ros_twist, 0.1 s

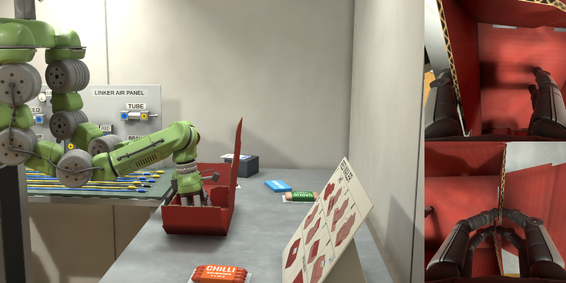R 550 -111 38, 18 -1 -98, -4 -100 0, 0, tips 19 0 143, 18 14 145, -18 7 143, -18 -7 143. L 503 50 13, 2 0 -100, 100 -2 2, 126, tips 18 74 147, 18 -74 147, -18 -74 147, -18 74 146. Base. Camera 702 -1568 531, -7 98 -17, 100 7 -1

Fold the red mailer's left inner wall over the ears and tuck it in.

right_twist: {linear: {x: 0.001, y: 0.006, z: -0.007}, angular: {x: 0.00, y: 0.00, z: 0.00}}
right_gripper: {position: 0.000}
right_thumb: {thumb_x: 0.000, thumb_y: 0.000, thumb_z: 0.000}
right_index: {index_x: 0.000, index_y: 0.000, index_z: 0.000}
right_middle: {middle_x: 0.000, middle_y: 0.000, middle_z: 0.000}
right_ring: {ring_x: 0.000, ring_y: 0.000, ring_z: 0.000}
left_twist: {linear: {x: 0.000, y: 0.000, z: 0.000}, angular: {x: 0.00, y: 0.00, z: 0.00}}
left_gripper: {position: 0.117}
left_thumb: {thumb_x: 0.000, thumb_y: 0.000, thumb_z: 0.000}
left_index: {index_x: 0.000, index_y: 0.000, index_z: 0.000}
left_middle: {middle_x: 0.000, middle_y: 0.000, middle_z: 0.000}
left_ring: {ring_x: 0.000, ring_y: 0.000, ring_z: 0.000}
cmd_vel: {linear: {x: 0.000, y: 0.000}, angular: {z: 0.00}}
